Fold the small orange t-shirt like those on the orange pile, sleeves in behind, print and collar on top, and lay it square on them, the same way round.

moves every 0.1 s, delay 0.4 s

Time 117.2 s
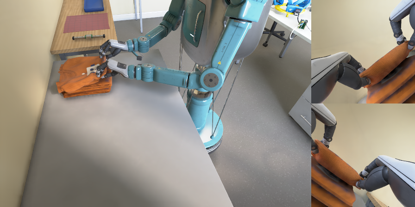C546 R434637472422557475444418488001t515536625i522553627m505552626e528622546 L439637434418557504557582502003t515466625i521448626m504448626e558619404

R501502500
hold
hold
hold
hold
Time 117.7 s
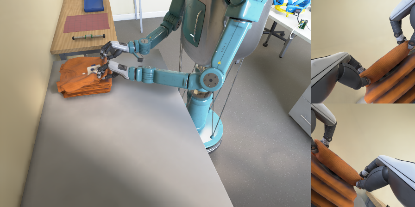C546 R435639472420556477445417489001t515536625i522553627m505552626e528623546 L439639434417556505556583501003t515466625i521448626m504448626e558619403

R500500501500499501500 L501501500500500501500
R500501501 L502501500
R500501501501498500500 L503500501500499501500
L504500501500498500500
R501501501500498500500 L504501501500497500500
R501501501500497500500 L504501500500497500500
R501501501500497500500 L505501500500497500500
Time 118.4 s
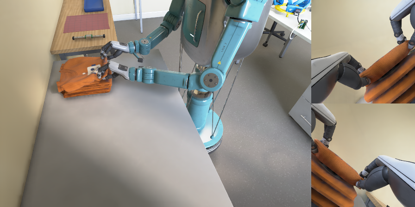C546 R435639472420555476446417489001t515536625i522553627m505552626e528622546 L440639434417556505556583501003t515466625i521448626m504448626e558619403

R500500502500497500500 L505500501500497500500
L504501501
R500501501500498500500 L502501500500499500500
hold
hold
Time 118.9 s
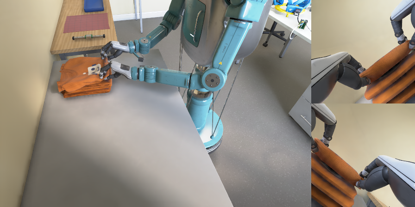C546 R436640473421556473446417486001t515536625i522553627m505552625e528622548 L442640434417555501555583504003t515466625i521448626m504448626e561620405

hold
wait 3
R500499500499501500500t502523491i498483493m500494497 L501499500500499500500t502478491i498517493m501506496
Rt501508496i499498498m499505499 L501498500t501492497i500501499m500495499
R500499501t500490499i500515500m499514499 Lt499509499i499485500m500486499
R500498501t500483500i499519500m500518500 L500498499499500500500t498514500i497479500m500483500
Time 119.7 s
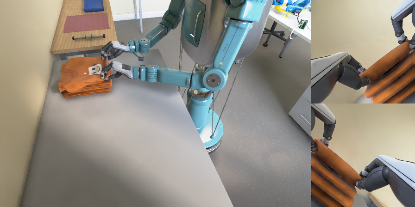C546 R436640473422556471446417484001t515536625i522553627m505552625e527622550 L443640434417555500555583505003t515466625i521448626m504448626e562621406

R500498501t500480500i499521498m500518500 Lt499517500i498481498m501482500
Rt500488500i500511498 L500499499t500511500i498487498m500489500
R500500501i500504499m500505500 Lt500505500i499495499m500495500
Ri500499500 Lt500504500
Rt499496500
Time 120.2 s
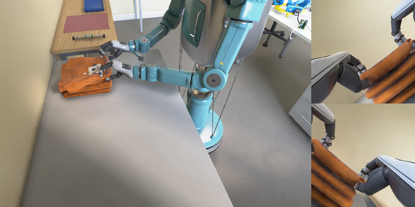C546 R436639473422555471446417486026t515526625i521568627m504567625e528622550 L443639434417556498555583505027t515475624i522433626m504433625e562621407

Rt499496500 L500500500
Lt500504501
Rt499496501
hold
Rt499496501
L500501499
R501501502 L501501498501500499500
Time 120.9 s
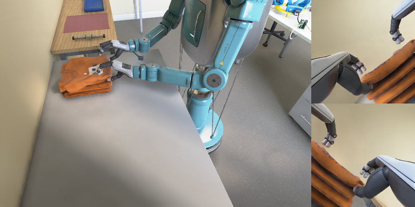C546 R436639473422555471446417486040t515520624i521574625m504575625e528622550 L443639434417556498555583505041t515481624i521425625m504425625e562621407

R502501503 L503501497t499502500
R503502505 L505501496
R503502507 L506501495t499502500
R504502509501500499500 L507501494
R504501509 L507502494
R505500509500500500500t500501500 L508502494
R505500509t500503499 L509501494
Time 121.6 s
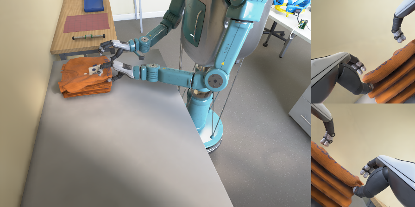C546 R436639475422555471446417486040t515520624i521574625m504575625e528622551 L444639432417556499556583506041t516481624i521425625m504425625e564621406

R505500509 L509501494t498504501
R505500509500500499500t500502500 L508499494t499500500
R505500509500499499500 L508500495500499499500t500498500
R505500508500499499500 L508500495
R505500508501499499500 L509500495500499499500
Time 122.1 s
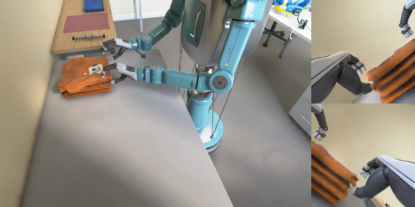C546 R439640479422556471446417485042t515517625i521574625m504575625e531622556 L449640429417556499556582506042t515482624i521425625m504425625e568621403

R504500507501499499500 L508501496500499498500
R503500505500499499500 L507500497
R502501504500500499500
L502500499
hold
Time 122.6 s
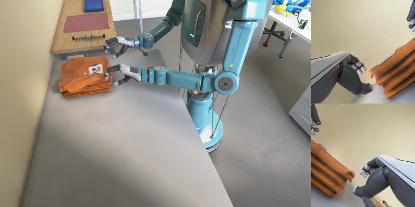C546 R441640484424557471445418484040t515519625i521574625m504575625e533622561 L452640427418557498557582506041t515481625i521425625m504425625e572621401

hold
hold
R500497501501500498500t500494500i500506500m500506500 L500497499500499497500t500506500i500494501m500494500
R499493503501499495500t500489500i500511500m500511500 L501492497501499495500t500511500i500489501m500489500
R499488506502499492500t500484500i500516500m500516500 L502487495501500492500t500516500i500484500m500484500
R498483507503499490500t500482500i500517500m500517500 L502484493501500490500t500518500i500483500m500482500
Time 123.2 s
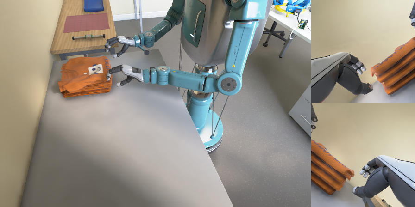C546 R443640486425559471444419483040t515519625i521574625m504575625e534621563 L455640426419559498558581507041t515481625i521425625m504425625e574621400

R497481507504499489500t500482499i500518500m500518500 L502482492502499488500t501518499i500485500m500482500
R497481507504499488500t500484498i500513500m500516500 L502482493502499487500t501516498i500486499m500484500
R497482507504499487500i500508499 L501482493502500487500
R497482505504499487500i500504499 L501482494502500487500t500505499i500495499
R496482504504500487500e471482508 L500482494502500486500
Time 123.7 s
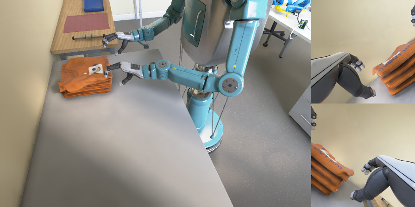C546 R442635488431567472436426481071t515504625i521590625m504590625e532619567 L456635423426567498566574508072t515496625i521409626m504409625e573618394

R495482504504500487500 L499482495502500486500
R494482504504499488500 L498481495502499487500
R493482503504499488500 L497482495502499487500
R492482502504500487500 L495482495502500487500
R491482501504500487500 L493482495502500487500
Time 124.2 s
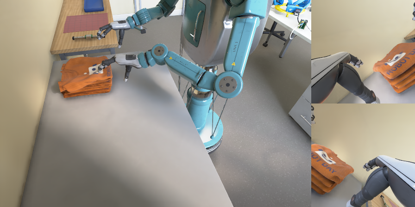C546 R441626491448582476421444475096t515488623i521605624m504606625e518611574 L457626420443582499582556511096t515513623i521395625m504394625e564609381

R490482501504499487500 L492483494502499487500
R489483501504499488500 L492483495502499487500
R490485500503500489500 L492484496502500488500e475482499
R491487499503500490500 L492486497502500490500
R493489499503500493500 L494490497501500493500
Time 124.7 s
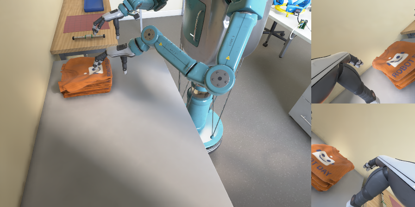C546 R438617493469593483411465471096t515488623i521606624m504606625e504603572 L456617417464593502593535514096t515512623i521396625m504393625e552600376

R495492500502500495500 L496493498501500495500
R498496500 L498496499500500497500
hold
hold
hold
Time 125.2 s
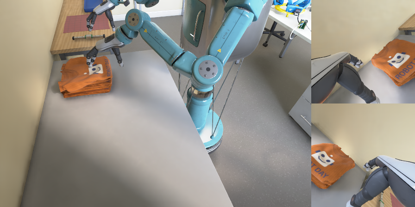C546 R434610493487598488406484468096t515488623i521606624m504606625e494595566 L453610415483598505598516515096t515512623i521396625m504393625e540592376

R496501499t500511502i500495502m500495500 L496501499501500501500t500495502i500505501m500506500
R492502498499500501500t500516502i500489502m500489500 L492502498501501502500t500489502i500511501m500511500
R487503496498500501500t500516501i500488501m500488500 L487504497501501502500t500489501i500510500m500512500
R484505495498500501500t500511500i500489500m500488500 L483505496501500502500t500488500i500506499m500512500
R479506494498500502500t500510500i500491499m500488500 L478506494501500502500t500490500i500507499m500512500
R476508493498500502500t500512500i500490500m500488500 L475508493501501503500t500489500i500510500m500512500
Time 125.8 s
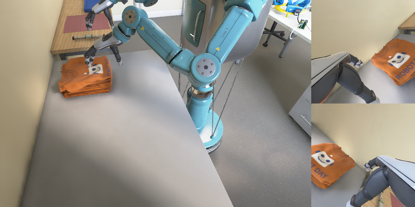C546 R434609493489599489406486468096t515488623i521606624m504606625e493594565 L452609415486599505598513515096t515512623i521396625m504394625e539591377

R475510493497500502500t500513500i500489500m500488500 L474510493502501503500t500488500i500511500m500512500
R476512493497500502500t500511500i500488500m500488500 L474512493502501503500t500490500i500511500m500512500
R477513494497500501500t500503500i500489500m500489500 L475512495502501503500t500490500i500511500m500511500
R478513494497500501500t500502500i500495500m500495500 L476513495t500491500i500505500m500506500
R478513494t500499500i500499500m500499500 L477514495502500502500t500498500i500505500m500504500
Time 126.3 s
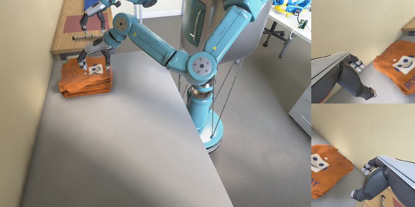C546 R424612490487598486406483469060t515511625i521587625m504586625e491594561 L442612413482598507598517514065t515494625i521413626m504414625e536592380

R479514494498500501500t501507499i500496499m500498499 L478515495502500502500t500497500m500501500
R480515494497500501500t500502500i500497500m500498500 L479515495502500502500t500498499i500504499m500502499
R480516494497500500500t500506499i500495500m500497500 L480515496502501501500t500491498i500507499m500503499
R479517495498500500500t500499500i500500501m500499500 L480518496502501501500t500498500i500501500m501500500
R480519495498500500500 L479520495502500501500i500498500m500499500
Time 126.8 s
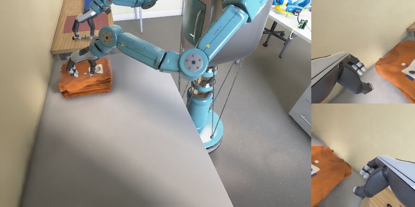C546 R411619486486597481407480470038t515520625i521574626m504573626e489594555 L428618410479597511597520513038t515480625i521426626m504428626e530591385

R481522494497500500500i500501500 L480521495502500501500
R482523495497499500500m500501500 L482522497502500501500
R485524495 L485524498502500500500
R489523496499500500500 L488524499501500500500
R494521496 L492521500
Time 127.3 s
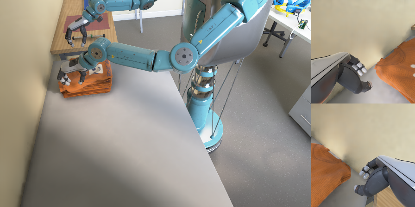C546 R401628483486596477407480470032t515524624i521571626m504571625e487592546 L417628407477596515597521513032t515476624i521430625m505429625e524589392

R497518496 L496518502
R499514496 L498514503
R500510497 L498510503
R501506498 L499506502
R500502499
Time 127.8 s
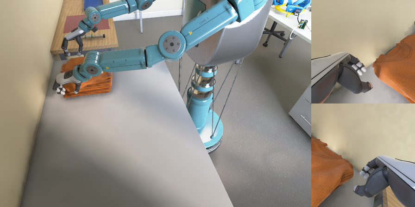C546 R394640480487596474407479470033t515523624i521571626m504572625e485588535 L410640407477596518597521513034t515477625i521428625m504429625e515584403

hold
hold
L500500500
hold
R501500499 L500500501
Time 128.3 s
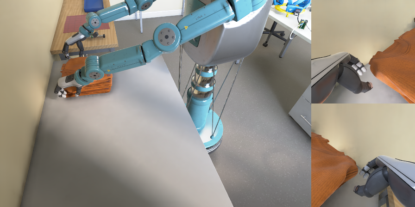C546 R394644479487596474407479470033t515523624i521571626m504572625e485587531 L409644408477596518597521513034t515477625i521428625m504429625e512581409

R501500497 L499500503
R501501495 L499500505
R501500494 L498500506
R501500494 L499501506
R502499493 L499500507
R502500493 L499500507
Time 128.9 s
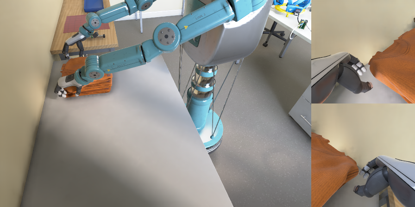C546 R394644478487596474407479470033t515523624i521571626m504572625e485587531 L409644409477596518597521513034t515477625i521428625m504429625e511581410

R502500493 L499500506
R501500494 L498500507
R501500494 L498500507
R501500494 L498499506
R502499493 L499500506
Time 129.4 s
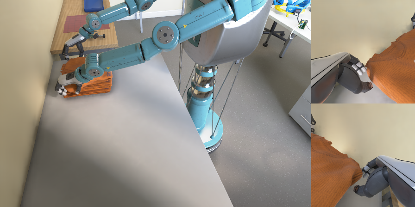C546 R394644475487596474407479470033t515523624i521571626m504572625e485587528 L409644412477596518597521513034t515477625i521428625m504429625e511581412

R502500494 L499500506500501500500
R501500495 L499500506
R500500496500501499500 L499500504
L500501503
R501500499500500500500
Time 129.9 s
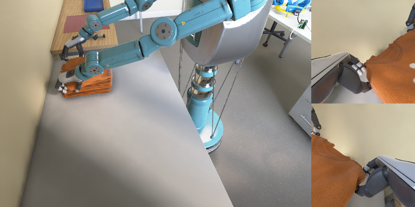C546 R395644471487596474407479470033t515523624i521571626m504572625e485586526 L408644416477596518597521513034t515477625i521428625m504429625e509579415

hold
R500501500
hold
hold
hold
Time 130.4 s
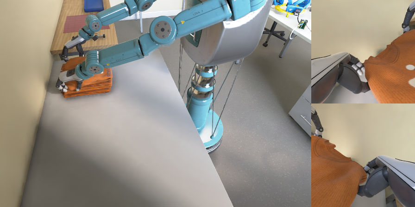C546 R396644470487596474407479471033t515523624i521571626m504572625e485585524 L408644417477596518597521512034t515477625i521428625m504429625e509578416

Ri501501499
hold
L499499500e501503497
R501499499 L499498500500499500500e502503496
R501498499i500500501 L499498500e502503496
R502497498 L499498501
R502499498 L500499503
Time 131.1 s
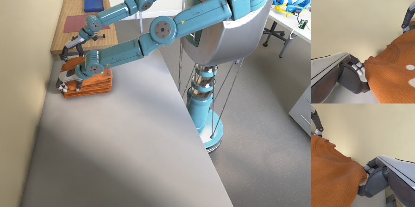C546 R395644470487596474407479471034t515523624i521572625m504572625e485585524 L408644417477596518597521512034t515477625i521428625m504429625e509578416

R502499496 L500499504
R502499495 L501499505
R503499494t501499500 L500500507t502501500
R503499494500500500500 L500501506
Rt505499501 L500501505t504501500
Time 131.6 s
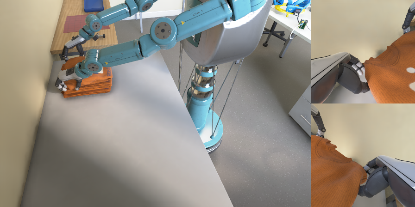C546 R396644469487596474407480471034t515523624i522572626m504572625e485586525 L407643418477596518597521513034t514477624i521428625m504429625e510580415

Rt506500501 Lt507501500
Rt507501501
Rt508502500 Lt508502501
Rt509502500 Lt509502501
Rt510502500 Lt505498500i500501500
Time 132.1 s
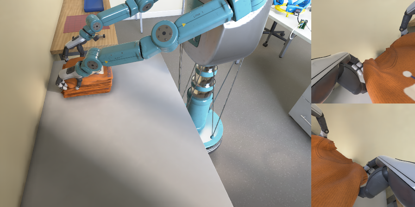C546 R397643468487596475407480470036t510521624i522572626m504572625e486587525 L407643419477596517597521513033t511477624i521428625m504429625e511582413

Rt510502500 Lt504494500i500504500m500502500
Rt510503500 Lt504491499i500505500
Rt510503500 Lt504492499i500504499
Rt510503500 Lt505495500m500502500
Lt504499500i500501500m500502500
Lt504501501i500499501
Rt508502499
hold
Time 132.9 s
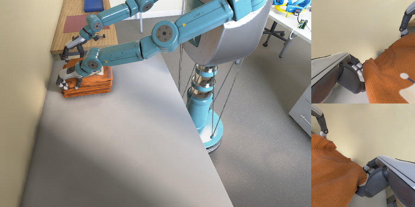C546 R397643468487596475407480470035t514522624i522572626m504572625e486587525 L408643419477596517597521513027t511473623i521432625m504430625e511582413

hold
Rt507501500
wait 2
Rt506501500
Lt504501501
Rt505501500
hold
Rt504501500 Lm500501500
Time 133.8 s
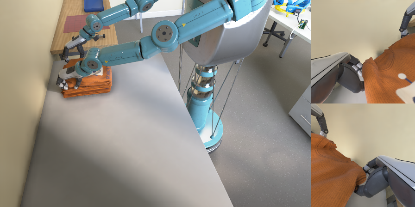C546 R397643468487596475407480470034t517523624i522572626m504572625e486587525 L407643420477596518597521513024t511471624i521432625m504432625e511582413

Li500501500
hold
Rt503500501 L500502501
R500500500499501500500 L501502499501501500500
R499500503 L501503497
R498500507499501500500t502500500 L502503494
R498500509 L503502492
R498501510t497500500 L503502489
R497500510 L502500489
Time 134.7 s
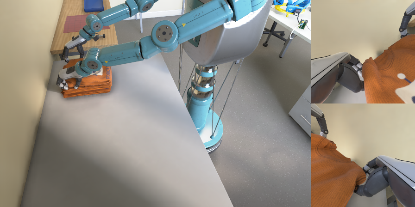C546 R397643468487596474407479471034t517522625i522572626m504572625e486587525 L407643419477596518597521513024t512471624i521433625m504433625e511582413

R497500511t497500500 L502499490
R497500510 L503499491
R498500509500499500500 L503500490
R498500510 L503501489500499500500
R498501510 L503501490t500504500i500497500m500497501
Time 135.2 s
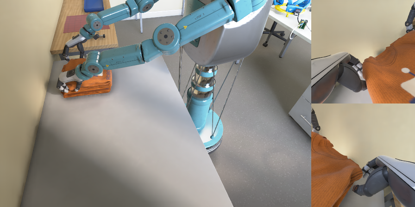C546 R396643472487596474406479472034t517522625i522572626m504572625e486589529 L409644415477596519597521512024t515472624i521433625m504433625e512583410

R498501509e498497507 L503500492t500506500i500496500m500495501
Re498497505 Lt500505500m500496500
L500500499
R500500500
hold
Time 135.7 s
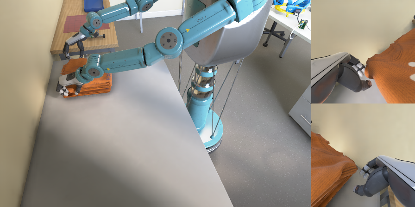C546 R395643477487596474407479471034t516522625i522572626m504572625e486589533 L410644410477596518597521513025t515473624i521432625m504433625e514584406

hold
hold
R500496501 L501494499
R501490502501500500500 L502489498499500500500
R502484505 L504483496498500500500
R504479507502500501500 L506479496498500500500
